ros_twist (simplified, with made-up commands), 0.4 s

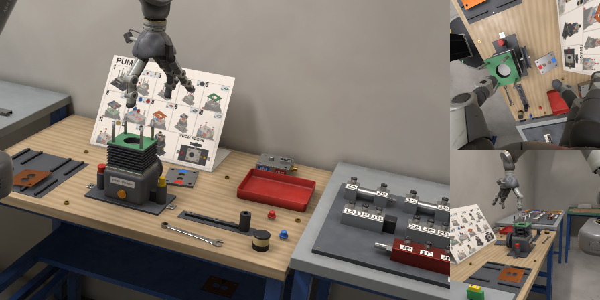R 615 -96 1055, -1 1 -100, 99 -16 -1, 113, tips 0 -69 176, 30 125 157, 0 67 178, -30 122 159. Base. Camera -695 -1052 1596, 81 44 -39, 51 -86 9

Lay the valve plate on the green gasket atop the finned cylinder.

twist: {linear: {x: 0.073, y: -0.030, z: -0.012}, angular: {x: 0.00, y: -0.01, z: -1.69}}
gripper: {position: 0.113}
thumb: {thumb_x: 0.000, thumb_y: 0.000, thumb_z: 0.000}
index: {index_x: 0.000, index_y: 0.000, index_z: 0.000}
middle: {middle_x: 0.000, middle_y: 0.000, middle_z: 0.000}
ring: {ring_x: 0.000, ring_y: 0.000, ring_z: 0.000}
cmd_vel: {linear: {x: 0.000, y: 0.000}, angular: {z: 0.000}}
